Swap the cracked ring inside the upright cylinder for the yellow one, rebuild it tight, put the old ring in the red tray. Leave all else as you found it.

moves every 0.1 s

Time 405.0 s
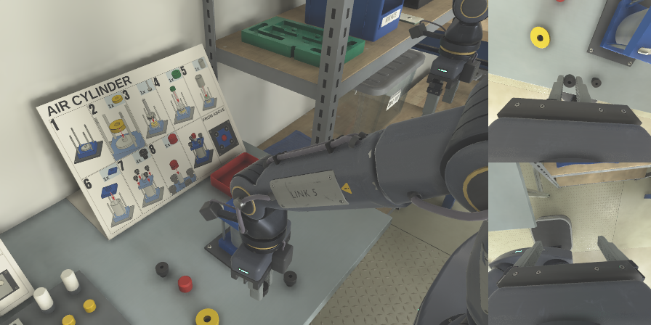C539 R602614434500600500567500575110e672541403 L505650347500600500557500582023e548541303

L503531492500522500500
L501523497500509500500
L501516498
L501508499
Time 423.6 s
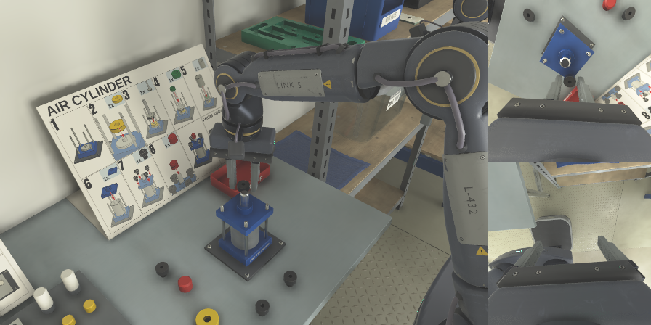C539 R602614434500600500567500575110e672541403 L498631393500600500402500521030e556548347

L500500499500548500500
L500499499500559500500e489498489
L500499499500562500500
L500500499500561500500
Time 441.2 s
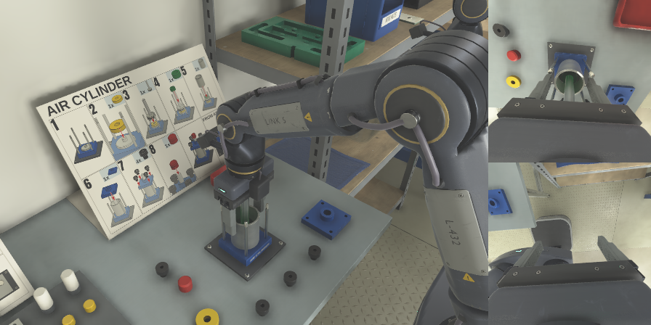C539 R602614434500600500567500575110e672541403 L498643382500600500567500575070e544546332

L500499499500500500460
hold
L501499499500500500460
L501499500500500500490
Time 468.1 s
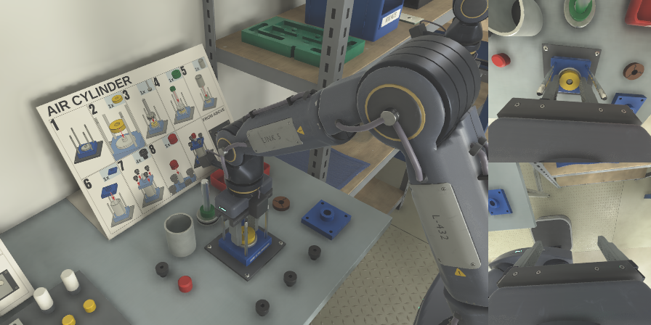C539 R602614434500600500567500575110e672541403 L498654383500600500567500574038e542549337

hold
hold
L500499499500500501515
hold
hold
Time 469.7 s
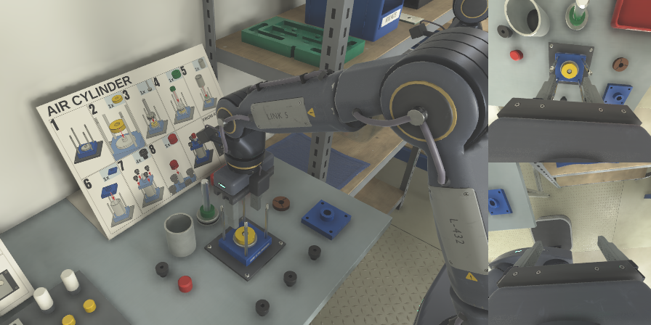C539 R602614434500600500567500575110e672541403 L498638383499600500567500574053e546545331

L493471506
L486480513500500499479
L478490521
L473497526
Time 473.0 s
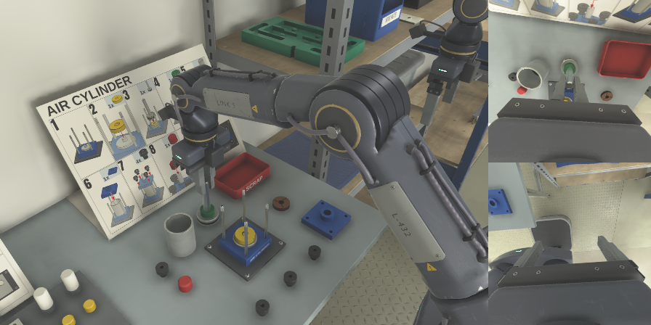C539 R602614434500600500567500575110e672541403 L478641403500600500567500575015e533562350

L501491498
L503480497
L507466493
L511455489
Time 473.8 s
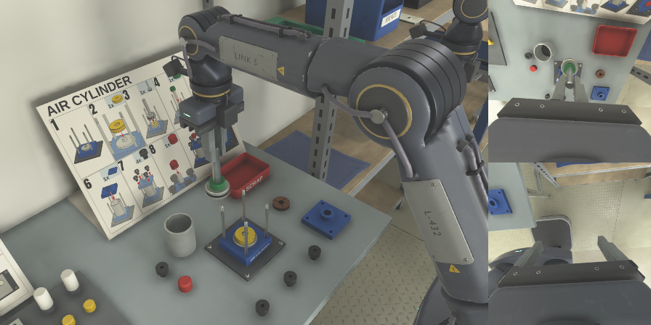C539 R602614434500600500567500575110e672541403 L486612395499600500567500575015e541551341

L522476478e516481476
L526486475e518480471
L526496474e517483471
L522504479
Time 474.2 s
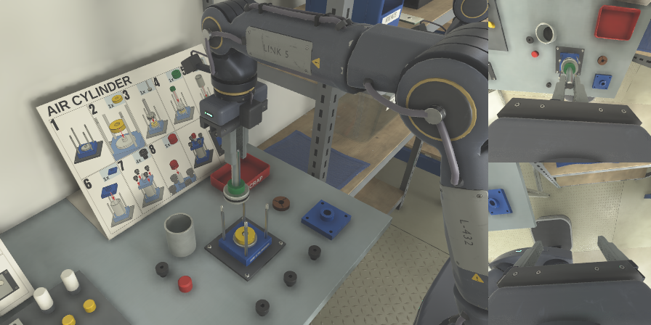C539 R602614434500600500567500575110e672541403 L496608385499600500567500575015e548543329

L514515486
L507524493
L503533497
L501536499
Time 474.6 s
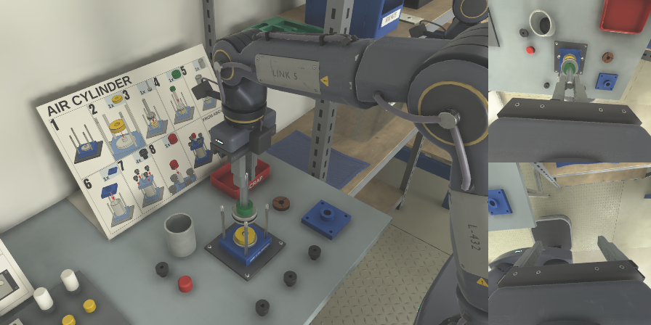C539 R602614434500600500567500575110e672541403 L498620383499600500567500575015e550542325

L501532499
L500521499
L501510499
hold
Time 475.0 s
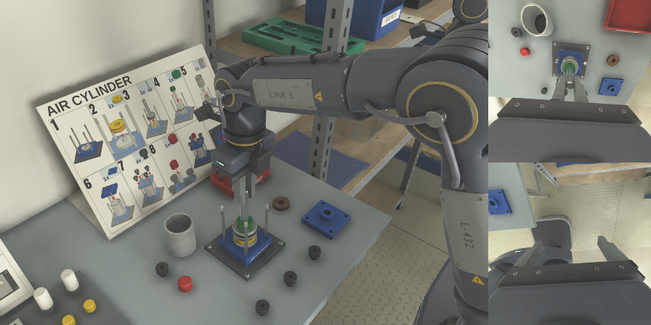C539 R602614434500600500567500575110e672541403 L498628382499600500567500575015e548543328

hold
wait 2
L500502499
L500504499
L500504499
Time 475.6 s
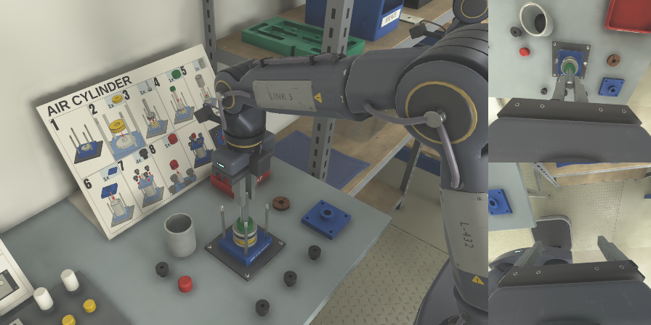C539 R602614434500600500567500575110e672541403 L498630382499600500567500575015e548543328

L500502500
hold
L501500499
hold
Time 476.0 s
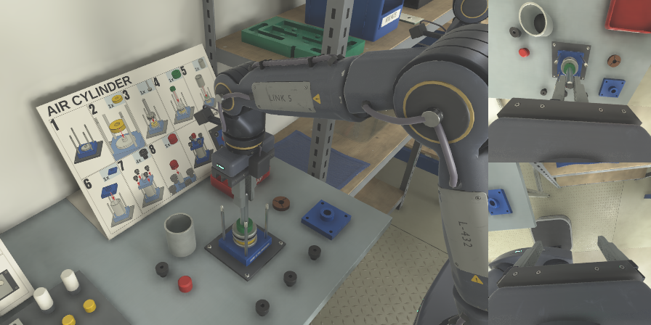C539 R602614434500600500567500575110e672541403 L498630383499600500567500575015e548543328

hold
L501501499500500499517
hold
hold
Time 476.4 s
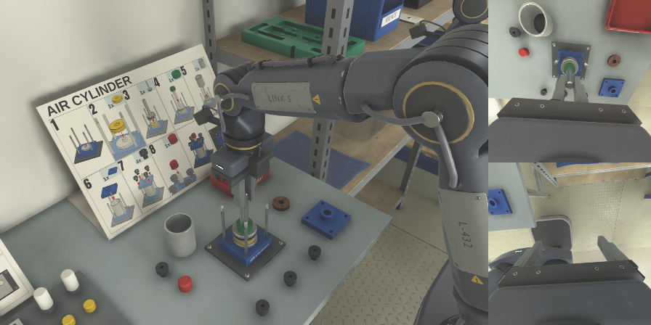C539 R602614434500600500567500575110e672541403 L498630383500600500567500575015e547543328

hold
hold
hold
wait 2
L500489499
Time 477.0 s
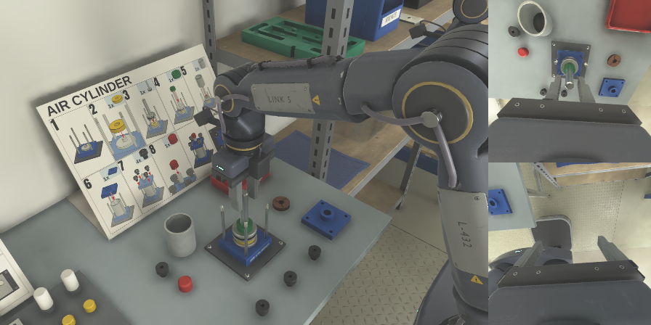C539 R602614434500600500567500575110e672541403 L498631382500600500567500575032e547543328

L499480499
L493477500
L485480500500500500538
L474490500
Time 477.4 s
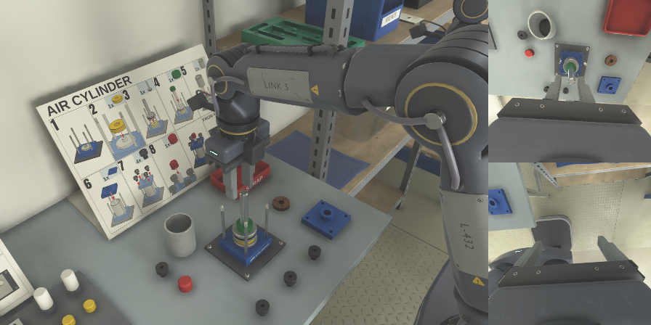C539 R602614434500600500567500575110e672541403 L495622383500600500567500575032e547543328

L466504499
L460518499
L460527500
L460533500
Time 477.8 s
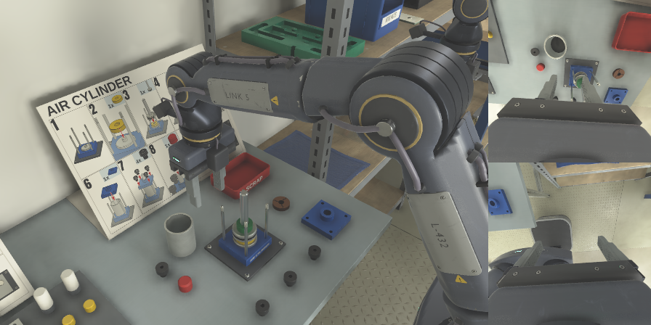C539 R602614434500600500567500575110e672541403 L479628383501600500567500575056e538550335

L462536500
L472529499
L481520499
L491509500
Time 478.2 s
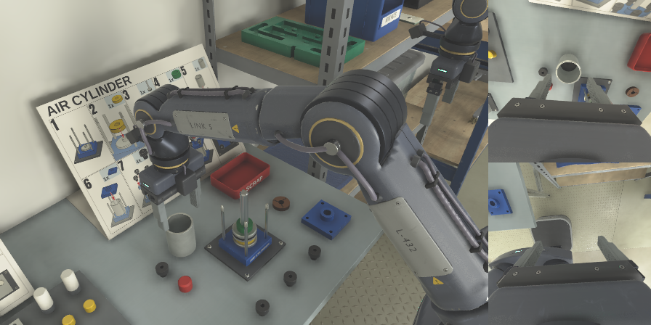C539 R602614434500600500567500575110e672541403 L466641383501600500567500575070e528560340

hold
hold
hold
hold
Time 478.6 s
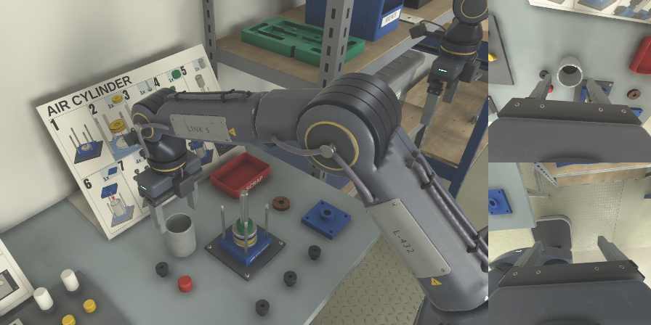C539 R602614434500600500567500575110e672541403 L466642383500600500567500575070e528561341

L501507500
L501515500
L501518500
L500516500
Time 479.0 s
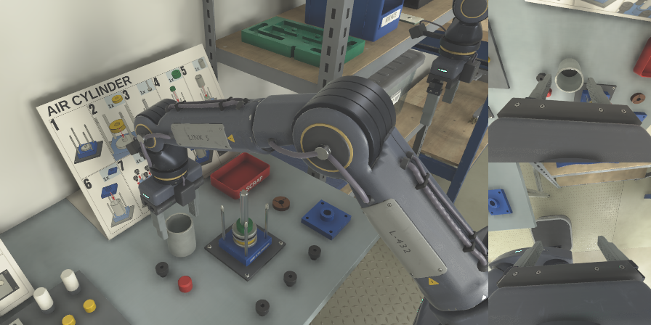C539 R602614434500600500567500575110e672541403 L466647383500600500567500575070e527562341

L501510499
hold
hold
L500499500500501501460
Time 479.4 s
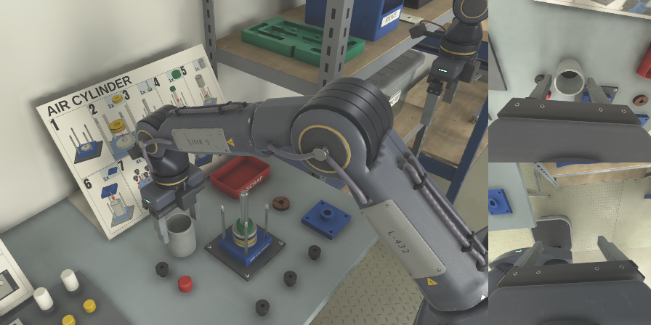C539 R602614434500600500567500575110e672541403 L466649383500600500567500575070e526563342

L500499500500500501460
L500499499500500500460
hold
L501499499500500500460
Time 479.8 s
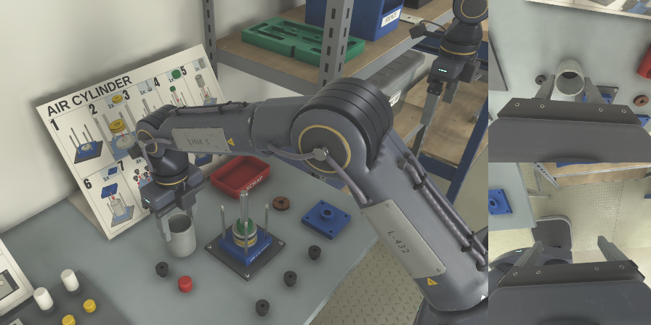C539 R602614434500600500567500575110e672541403 L466649383500600500567500574056e526563342

L501500500500500500490
L501499500500500500490
L501500499500500500490
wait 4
L501490499
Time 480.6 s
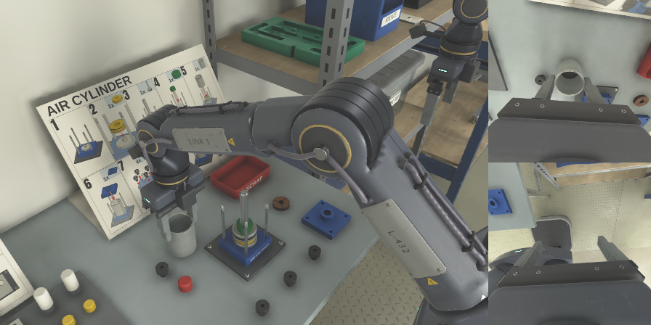C539 R602614434500600500567500575110e672541403 L466649383500600500567500574056e526562342

L503480499
L507465500
L512455500e516483494
L515449499e518482492
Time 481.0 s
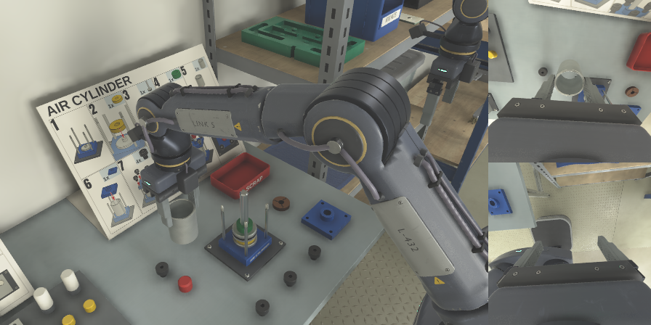C539 R602614434500600500567500575110e672541403 L468637383500600500567500574056e530558339

L517448499e517483491
L519452499e516485490
L523455499e518484489
L531464498e520483486
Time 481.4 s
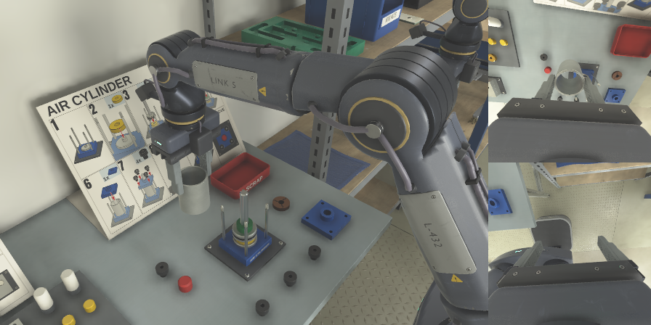C539 R602614434500600500567500575110e672541403 L476617383500600500567500574056e538550335

L537471498e523482483
L540481499e523484482
L538492499e520487484
L532504499
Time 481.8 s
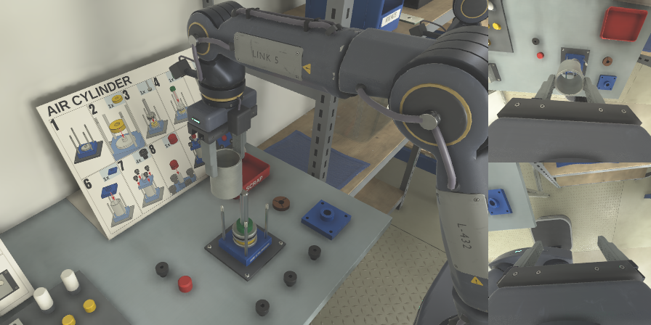C539 R602614434500600500567500575110e672541403 L492608383499600500567500574056e548543327

L523514499
L513525499
L505532499
L501537499
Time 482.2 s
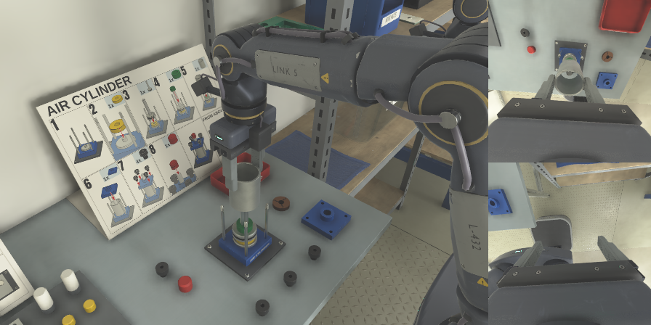C539 R602614434500600500567500575110e672541403 L498618382500600500567500574056e549542326

L500539499
L500532499
L500521499
L501510499
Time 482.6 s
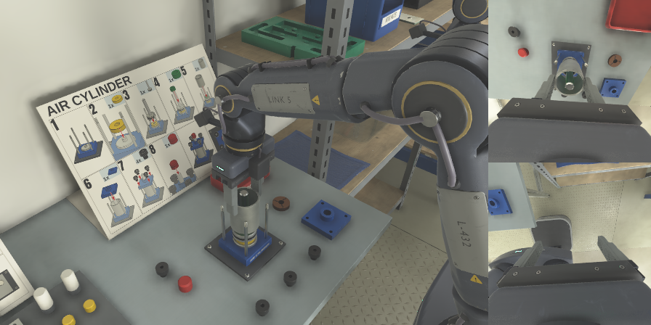C539 R602614434500600500567500575110e672541403 L498632382500600500567500574056e547544329

hold
hold
hold
L500499500
hold
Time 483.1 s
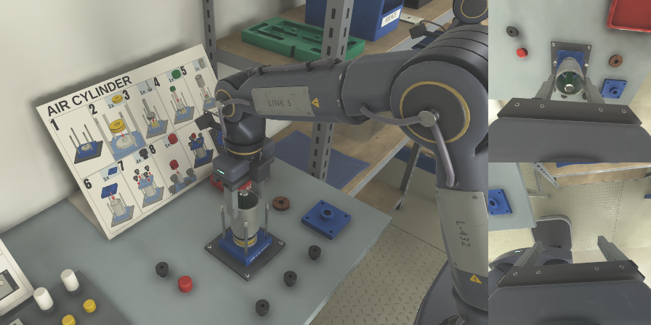C539 R602614434500600500567500575110e672541403 L498633382500600500567500574056e547544329

hold
hold
L500503499
L500507499
L500510499
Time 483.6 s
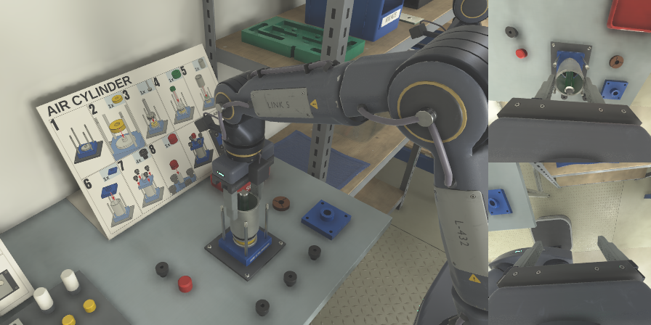C539 R602614434500600500567500575110e672541403 L498635383500600500567500574056e547544330

L501511499
L501513499501500500500
L501513499
L500512499
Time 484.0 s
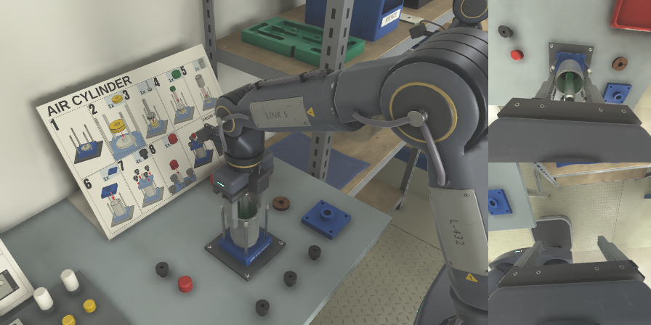C539 R602614434500600500567500575110e672541403 L498640382500600500567500574056e545545331

L500510500
L501505500
hold
L501500499
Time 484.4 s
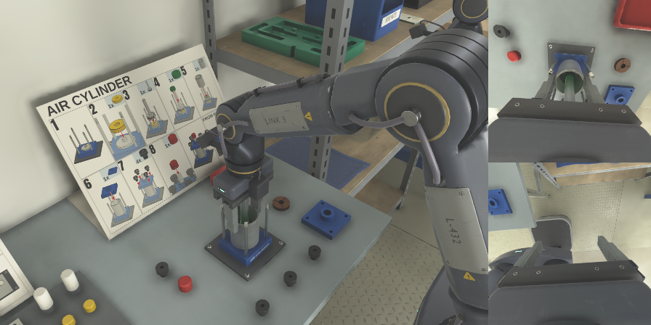C539 R602614434500600500567500575110e672541403 L498643383500600500567500574056e545546332

hold
L500500499500500500514
hold
hold
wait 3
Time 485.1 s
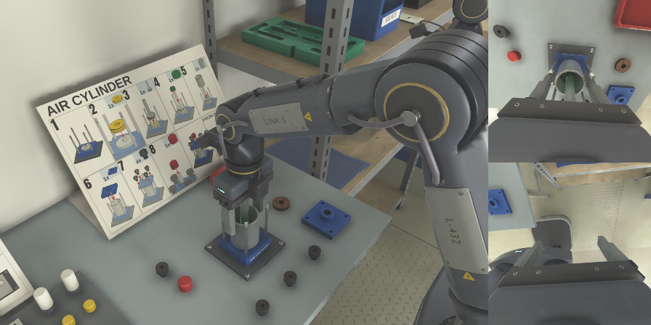C539 R602614434500600500567500575110e672541403 L498643383500600500567500574070e545546332

hold
hold
L501490500
L501479499
L501467499
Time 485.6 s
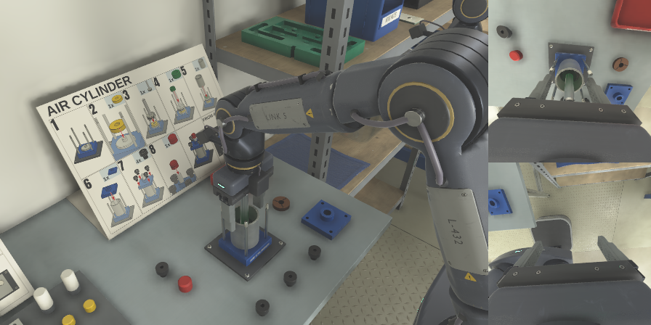C539 R602614434500600500567500575110e672541403 L498639383500600500567500574070e546545331

L501460499
L504462501
L509467503500500500522
L518479506
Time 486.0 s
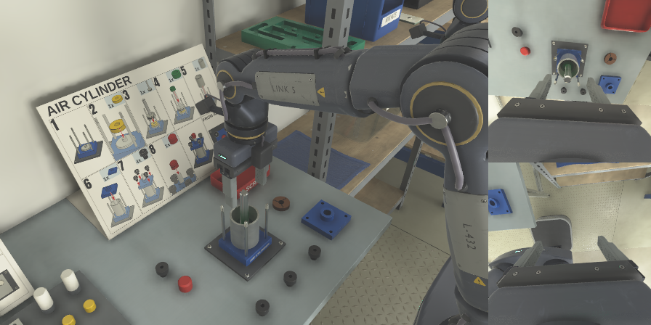C539 R602614434500600500567500575110e672541403 L500624383500600500567500574070e549542326

L528490510
L538501514
L544508517e516496504
L547518517e515497509
